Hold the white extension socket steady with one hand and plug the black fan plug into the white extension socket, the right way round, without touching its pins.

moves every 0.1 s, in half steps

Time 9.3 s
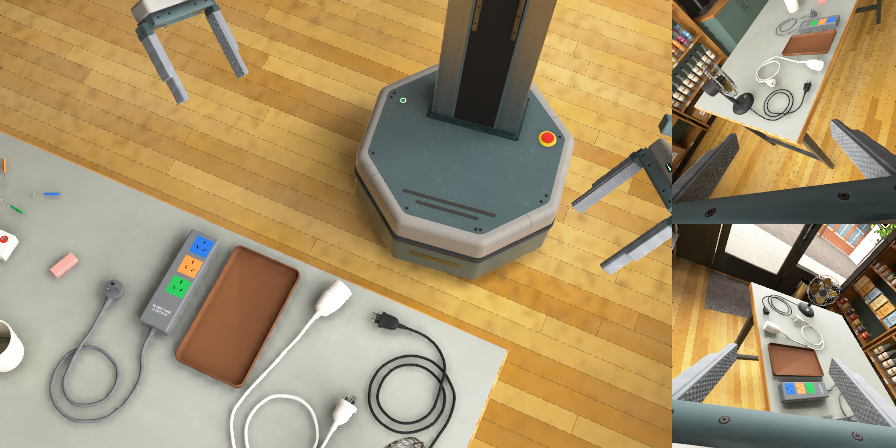C563 R444842489545548425436459435128e430871596 L596842418430563466486534593128e695857477

R502498502 L502498502
R504502498502502498500 L498502502
R510506490506506496492 L490508500500500498492
R517518474514512492500 L474518499500502496500
R527528455522518486488 L458530497500502494492
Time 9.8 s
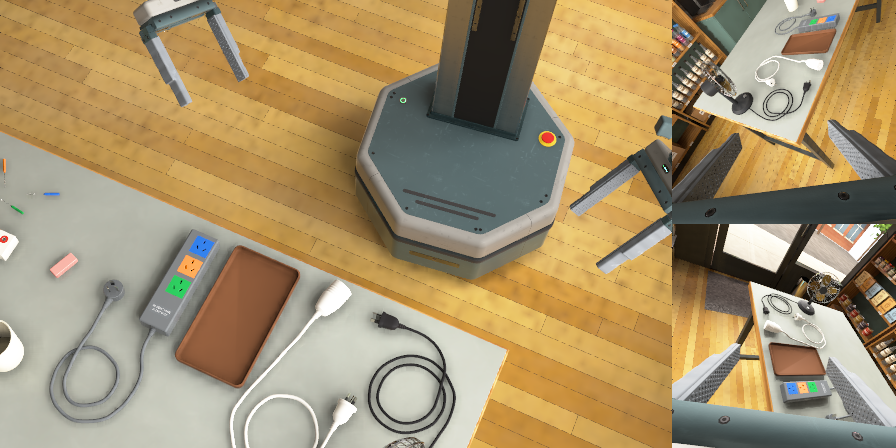C563 R445843488545549425434462435120e429870596 L595843418430563466486535593120e694857476

R539544437530528479500 L440546495500504490500
R548554421538536475491 L426556493498504488491
R556562411541542473500e502496414 L414566494498506486500
R560564405543546471492e512504394 L408568494498506486491
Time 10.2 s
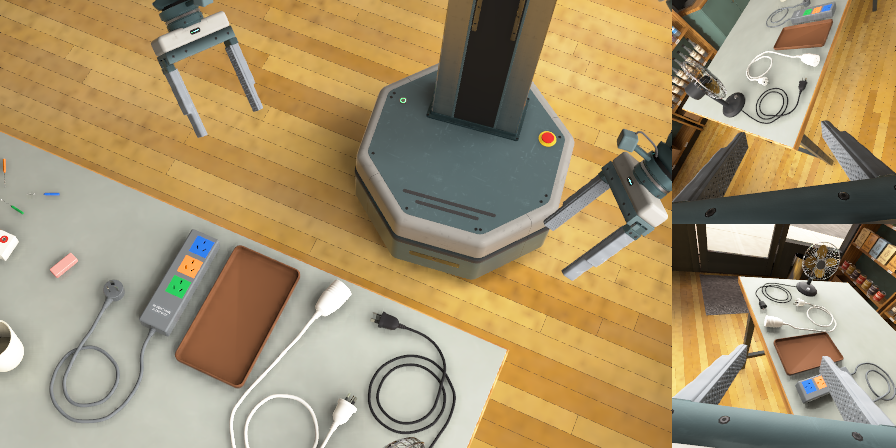C563 R452852475538559429419485444102e428868587 L583852417434568468491536593103e684860472

R562566403541550471500e526514381 L406570492500506486500
R562566403541552471491e536518373 L408570494500506486492
R562566403539554473500e547520369 L408570494500506484500
R562564403537556473491e557520367 L408570494498506484491
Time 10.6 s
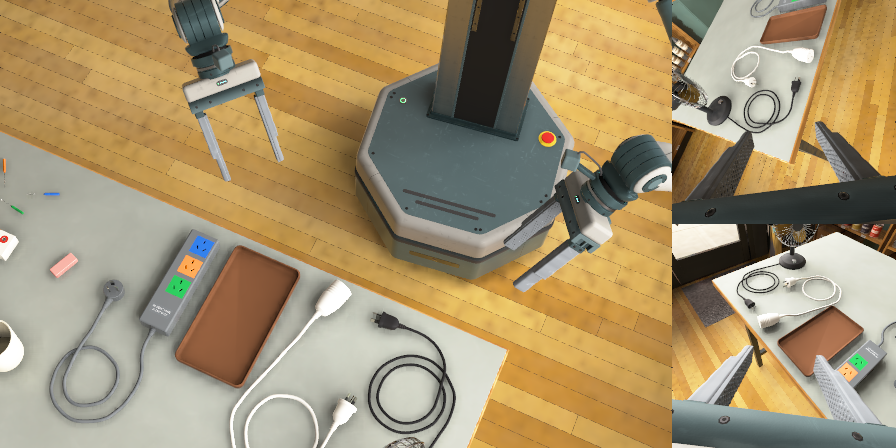C563 R462863459530570435406511469085e433870567 L567864416439573470498536593086e670864467

R562564403536558475500e567520367 L406570494498506486500
R562564403536560477491 L406570494498506486491
R562564403534562479500 L406568494500506486500
R562564403532562479491 L408568494500506486492
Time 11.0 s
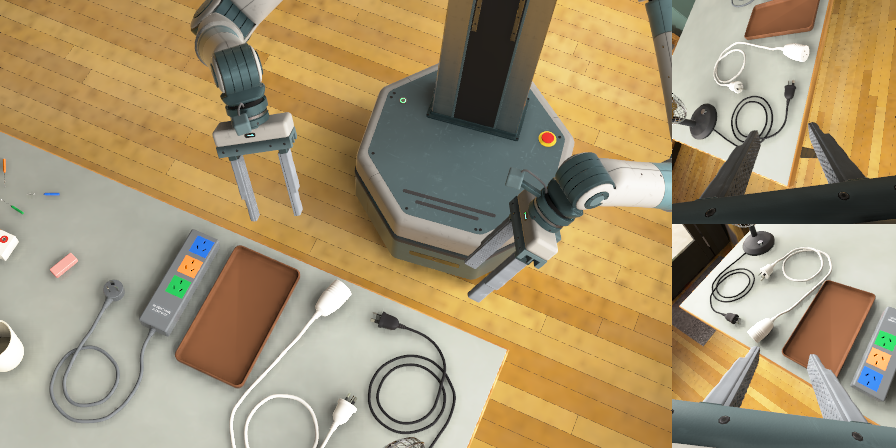C563 R470873444521578441403526500067e444873546 L553875414443577472503537593067e655867464

R562564403530564481500 L408570494500506486500
R562564405528564483494e590494390 L408568494500506486494
R558560413526560485500e576480402 L416564494500506486500
R550552423522554490500e556468419 L426556495500504488500
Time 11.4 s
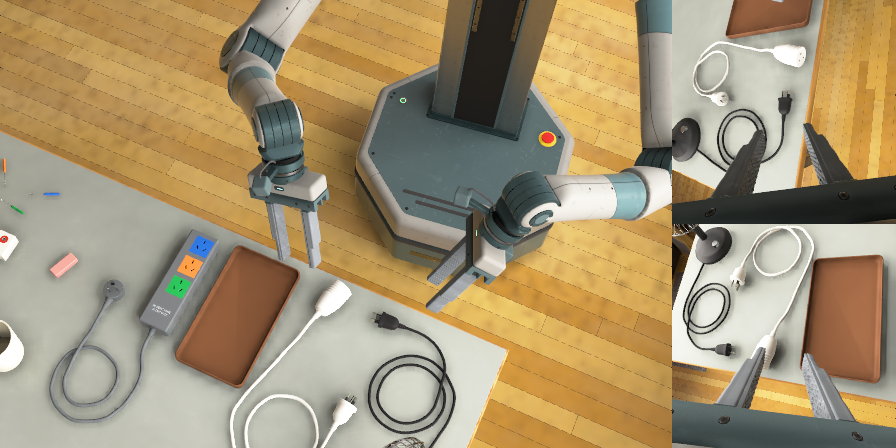C563 R480884428511586450414533539052e458873528 L537887413449582474510536593053e640867462

R539540439516544492500e543468437 L442542497500504492500
R529528457510532494500e533476453 L458528499498502494500
R518516476506520496500 L474516499498502496500
R510506490502510498497 L488508502498500498497
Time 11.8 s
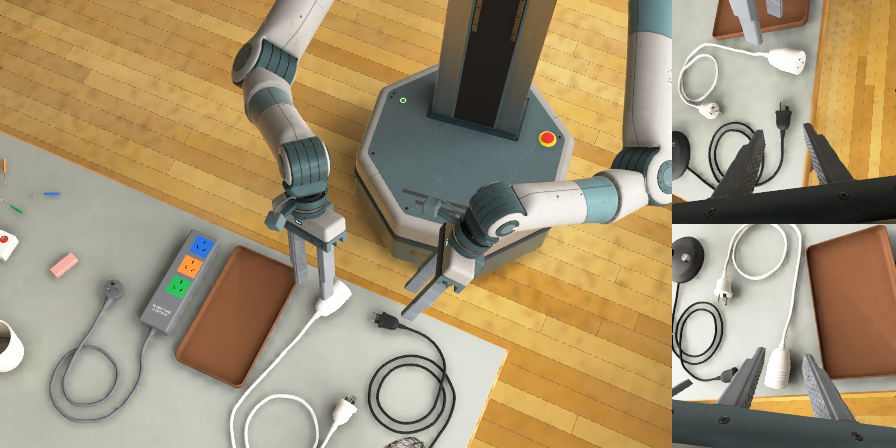C563 R486891418504590457428532561052e464869519 L528894412453585475514535593053e631867462

R504500496500504500497 L496502502500500500500
hold
hold
hold
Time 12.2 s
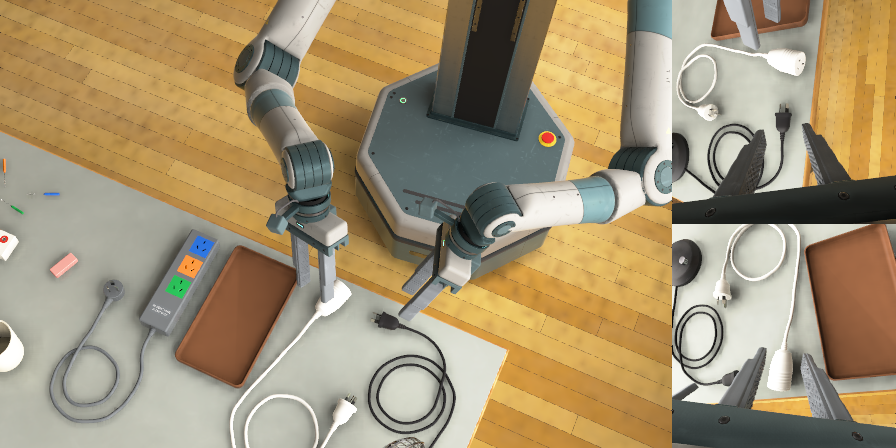C563 R487892417503590458430532563049e464869519 L526895412453585475514535593050e631867462

hold
hold
hold
R502496504 L502496502
hold
hold
L502496502
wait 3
R502500502502500498500 L500500502502502500500
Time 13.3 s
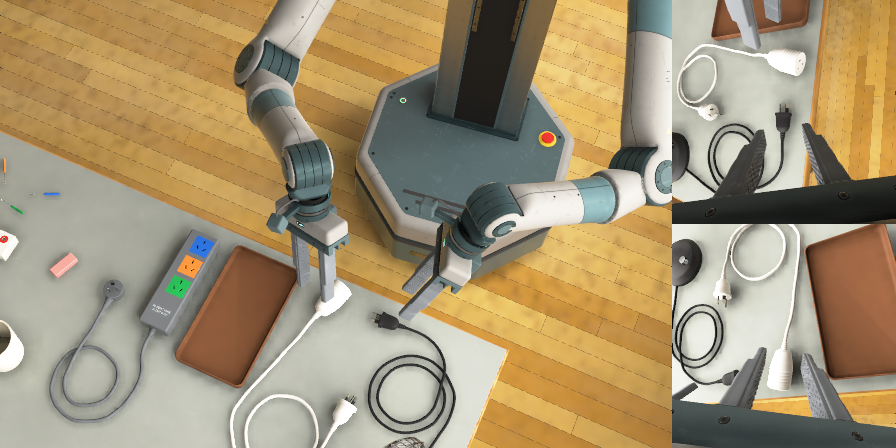C563 R487892417503591458430532563049e464869519 L527895412453585475514535593050e631867462

R504502502506498494500 L498502498508504500500
R506508502510494490500 L496508494514508502500
R506514500516492486500 L494512490522512502500
R506520500520490482500 L492516488528516503500
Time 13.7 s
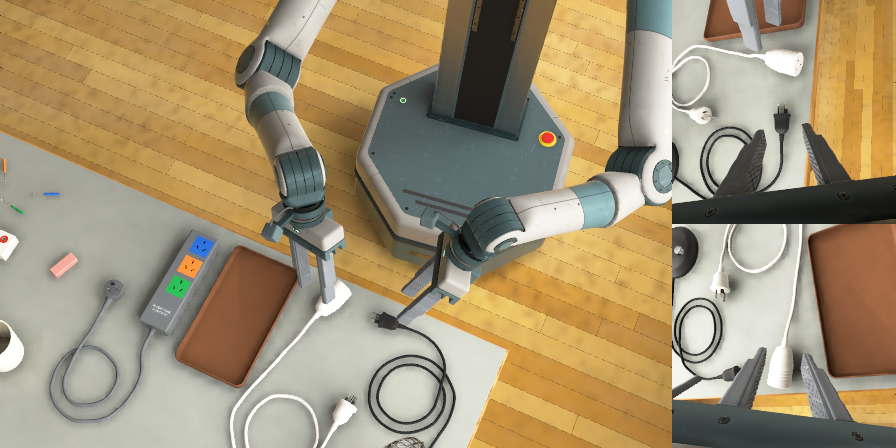C563 R488894417510593464430532563049e465867517 L526897411452586485519527595050e629866461

R508522500522488478500 L490518486532520503500
R512522500524486476500 L492520486534520503500
R512524500524488476500 L490518486534518503500
R514526500520490480500 L486522490530516503500
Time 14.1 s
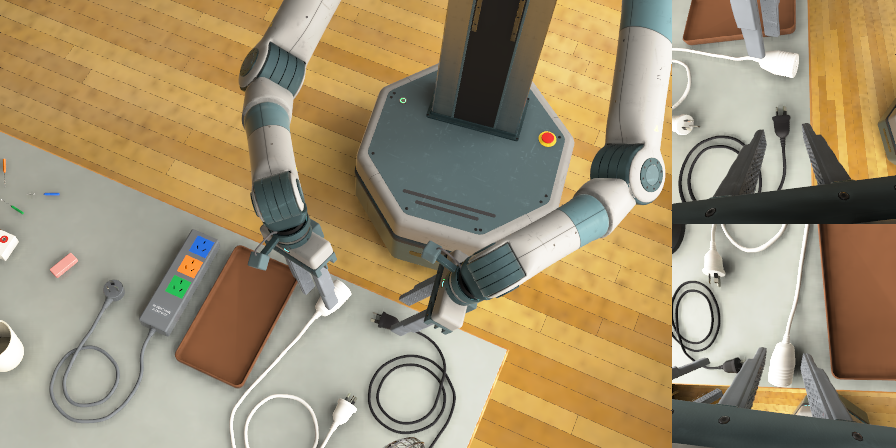C563 R489898416525594478430534563049e467863513 L524900408450586508529508595050e621860459

R514532500516492484500 L484526496522512504500
R516534498 L482530502514508502500
R514534498504496496500 L482530504
R512530498 L484526506502502500500
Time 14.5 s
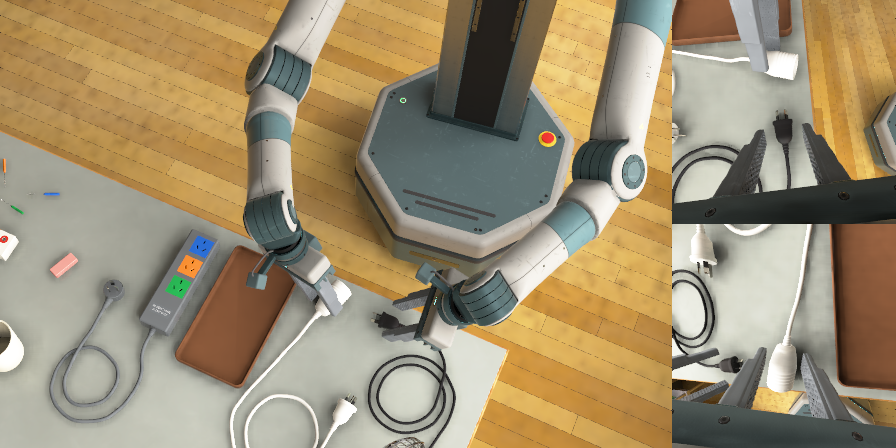C563 R491904416531594484430534562049e470861510 L521906408450585518534500594050e613856459

R510522498 L490520506
R506512500500500500500 L494510506
hold
hold
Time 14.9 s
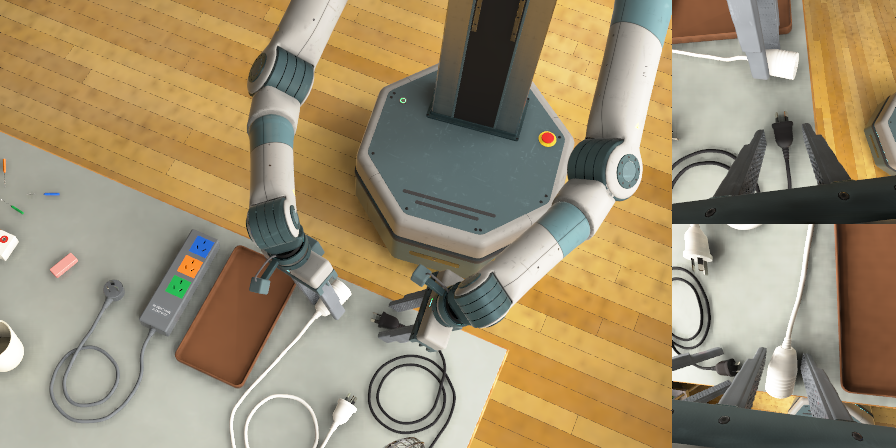C563 R492907415531594484429534562049e472862509 L520908408450585518534500594050e611857459

hold
R500496502500500500460 L502498502500500500460
R500496502500500500460 L502498502500500500460
R502496502500500500461 L502498502500500500464
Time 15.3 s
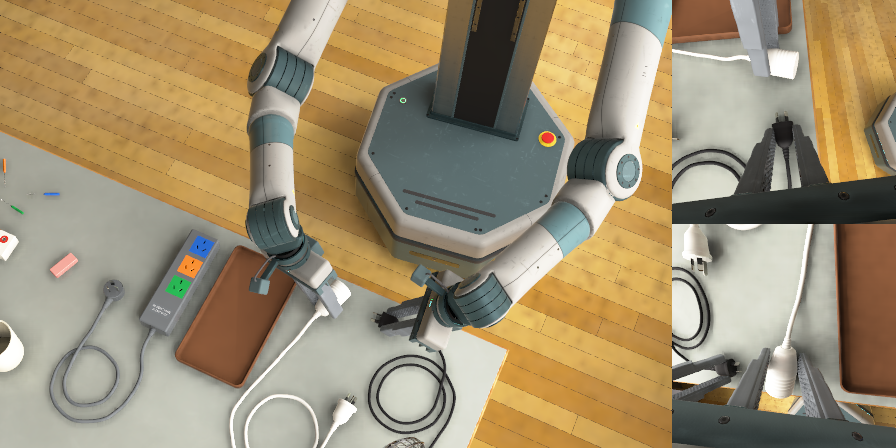C563 R492906415531594484429534562038e472862509 L519908408450585518534500594024e611857459

R502496502
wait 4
R502494502 L502490504500498500500
R502492502 L500482506502496500500
R502490502 L498476512504488500500
